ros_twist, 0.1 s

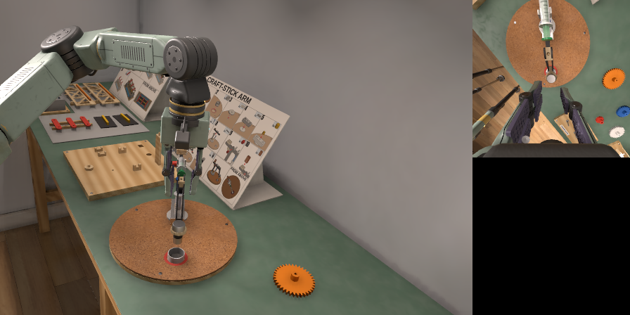R 540 -235 184, 1 0 -100, 65 -76 1, 33. Base. Camera 82 -665 560, 74 51 -44, 61 -78 13

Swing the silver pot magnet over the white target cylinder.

finished: true
